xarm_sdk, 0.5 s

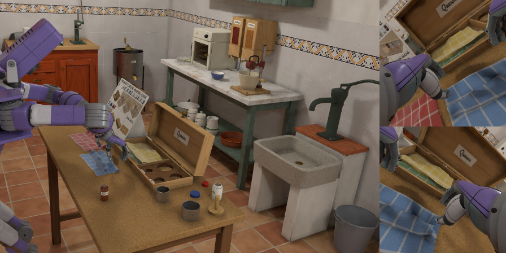R 511 -86 59, 0 0 -100, 100 -1 0, 39, tips 15 20 124, 21 74 125, 4 74 125, -12 74 122. L 510 89 59, 0 0 -100, -100 -4 0, 41, tips 15 -19 124, 21 -75 125, 4 -75 125, -12 -75 122. Base. Camera -56 -1684 877, 48 80 -35, 87 -49 8
right.set_servo_cartesian([511.3, -86.5, 58.8, 180.0, -0.3, 89.4])
right.set_gripper_position(344)
right.move_thumb(14.9, 19.9, 124.5)
right.move_index(21.5, 73.6, 125.1)
right.move_middle(4.3, 73.9, 125.0)
right.move_ring(-12.4, 74.4, 121.8)
left.set_servo_cartesian([509.7, 88.7, 58.8, 179.8, 0.0, -87.8])
left.set_gripper_position(361)
left.move_thumb(15.2, -18.9, 123.9)
left.move_index(21.1, -74.7, 125.5)
left.move_middle(4.1, -74.7, 125.1)
left.move_ring(-12.3, -75.1, 121.6)
base.move(0.0, 0.0, 0.0)

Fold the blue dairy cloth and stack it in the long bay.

right.set_servo_cartesian([498.7, -87.0, 12.9, 180.1, -0.3, 89.6])
right.set_gripper_position(345)
right.move_thumb(15.1, 19.7, 124.5)
right.move_index(21.4, 73.7, 125.1)
right.move_ring(-12.3, 73.9, 121.7)
left.set_servo_cartesian([497.5, 88.3, 12.6, 179.7, 0.0, -87.8])
left.move_thumb(15.3, -18.8, 123.9)
left.move_ring(-12.3, -75.1, 121.5)
base.move(0.0, -0.2, 0.0)
